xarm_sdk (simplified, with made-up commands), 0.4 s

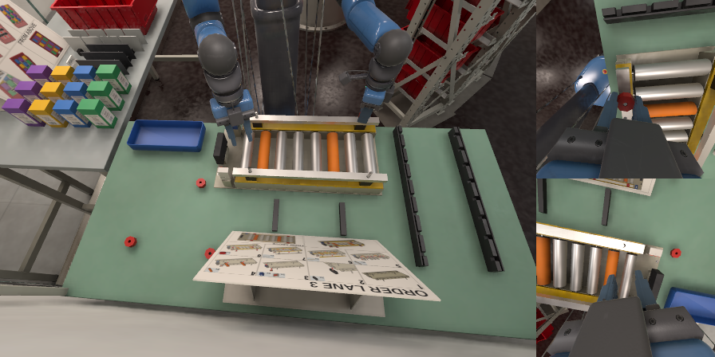R 379 -164 186, 20 4 -98, 18 -98 0, 33. L 306 212 120, 0 0 -100, 89 -45 0, 29. Base. Camera 777 -103 730, -44 0 -90, 12 99 -6
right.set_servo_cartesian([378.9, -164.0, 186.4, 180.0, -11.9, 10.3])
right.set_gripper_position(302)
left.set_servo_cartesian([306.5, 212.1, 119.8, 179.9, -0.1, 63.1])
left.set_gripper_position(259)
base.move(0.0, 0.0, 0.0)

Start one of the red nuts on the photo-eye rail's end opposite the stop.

right.set_servo_cartesian([379.2, -163.3, 186.4, 179.9, -11.9, 10.3])
left.set_servo_cartesian([307.9, 213.5, 119.5, 180.0, -0.1, 13.8])
left.set_gripper_position(166)
